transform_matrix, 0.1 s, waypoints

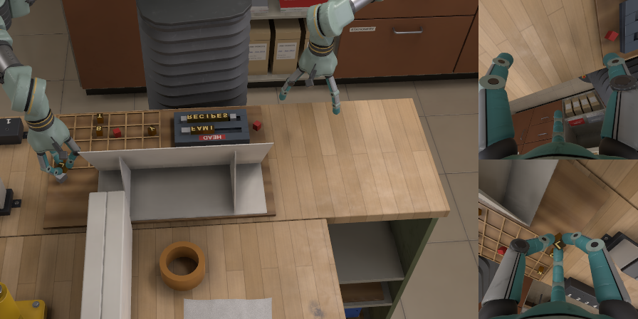R 544 -395 956, 5 11 -99, -10 -99 -12, 16, tips 0 -15 147, 14 8 147, -15 9 147. L 443 259 990, 0 0 -100, 0 -100 0, 142, tips 0 82 147, 71 -41 147, -71 -41 147. Base. Camera 1572 -191 2214, -60 14 -78, 19 98 2
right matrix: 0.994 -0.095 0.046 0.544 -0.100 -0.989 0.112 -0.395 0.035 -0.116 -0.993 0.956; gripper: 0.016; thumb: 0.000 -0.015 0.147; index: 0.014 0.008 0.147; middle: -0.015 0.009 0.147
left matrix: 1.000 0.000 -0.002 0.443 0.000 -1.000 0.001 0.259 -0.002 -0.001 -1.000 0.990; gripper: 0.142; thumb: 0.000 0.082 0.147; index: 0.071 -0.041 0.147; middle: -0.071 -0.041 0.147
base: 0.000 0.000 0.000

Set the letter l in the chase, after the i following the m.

right matrix: 0.980 0.198 0.019 0.479 0.190 -0.960 0.206 -0.335 0.059 -0.198 -0.978 0.970; gripper: 0.002; thumb: 0.000 -0.011 0.145; index: 0.008 0.005 0.144; middle: -0.009 0.005 0.144
left matrix: 1.000 0.000 -0.001 0.443 0.000 -1.000 0.001 0.260 -0.001 -0.001 -1.000 0.990
